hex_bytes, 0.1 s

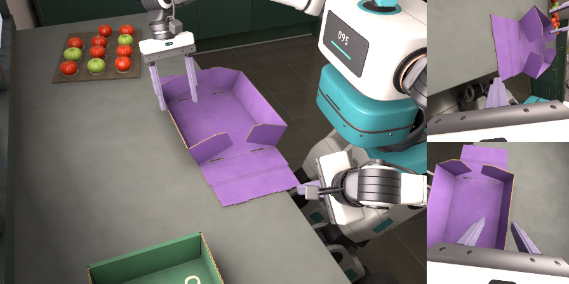R -90 589 884, 16 95 -27, -94 6 -35, 76. L 200 650 628, -24 71 66, -25 -71 66, 0. Base. Camera 673, 0 63 77, 100 0 0

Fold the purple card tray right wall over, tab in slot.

73B7567887E680F7F8292800800800800800800FFF800800800
